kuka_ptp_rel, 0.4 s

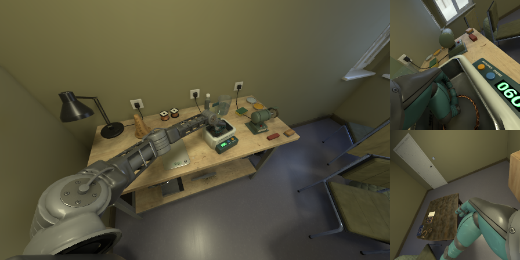R joints 46 120 -14 140 -101 88 -8, 391 -458 526, 86 -6 -50, -27 -89 -37, 96, tips 15 -12 123, 21 106 124, 4 106 125, -13 107 122. L joints 49 40 -38 44 59 -45 -9, 697 504 57, 0 0 -100, -100 -3 0, 0, tips 18 -38 106, 19 -52 108, 7 -45 63, -10 -43 56. Torso joints 476. Base. Head 57 47. Camera 204 67 761, 37 57 -73, 84 -55 0

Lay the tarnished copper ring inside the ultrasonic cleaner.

R: PTP_REL {A1 0.09, A2 0.05, A3 -0.08, A4 0.01, A5 0.02, A6 -0.02, A7 -0.06}
L: PTP_REL {A1 -0.10, A2 -0.84, A3 0.13, A4 -1.65, A5 0.28, A6 1.01, A7 -1.11}
L: GRIP(0.2)
